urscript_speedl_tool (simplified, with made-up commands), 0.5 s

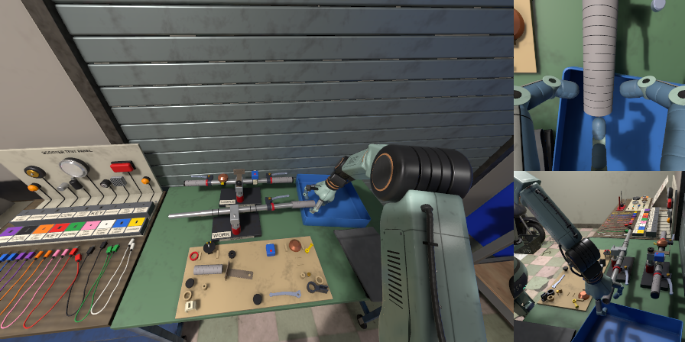R 259 638 520, -32 94 9, 37 4 93, 53, tips 0 -34 135, 30 17 136, -30 17 136. Base. Camera 740, 0 64 77, 100 0 0

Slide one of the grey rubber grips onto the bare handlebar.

speedl(in_tool([0.015, -0.011, 0.008, 0.00, 0.00, 0.00]), a=5)
rq_move(188)
set_thumb([0.000, 0.012, -0.005])
set_index([-0.017, -0.010, -0.006])
set_middle([0.018, -0.009, -0.005])
set_base([0.000, 0.000, 0.000])
